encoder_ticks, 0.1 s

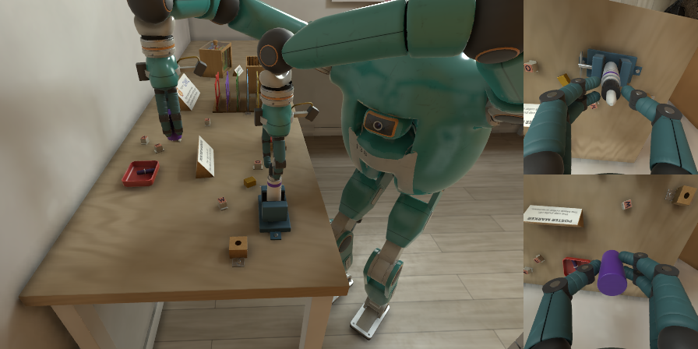R joints 138 69 -96 75 113 -95 -27, 590 -265 207, 0 0 -100, 49 87 0, 22, tips 0 -20 145, 12 18 146, -12 19 146. L joints 148 31 -103 85 -56 74 129, 471 -73 137, 0 0 -100, 58 81 0, 28, tips 0 23 145, 12 -22 147, -12 -22 147. Torso joints 369. Base. Camera 867 296 501, -57 -59 -58, -72 69 0
3614,2832,954,2906,3333,972,1745,22,0,-20,145,12,18,146,-12,19,146,3729,2402,880,3012,1414,2891,3515,28,0,23,145,12,-22,147,-12,-22,147,369,0,0,2048

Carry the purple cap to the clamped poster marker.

3614,2831,954,2906,3334,972,1745,7,0,-9,142,12,11,144,-12,9,143,3757,2393,840,3009,1451,2866,3763,28,0,23,145,12,-22,147,-12,-22,146,369,0,0,2048
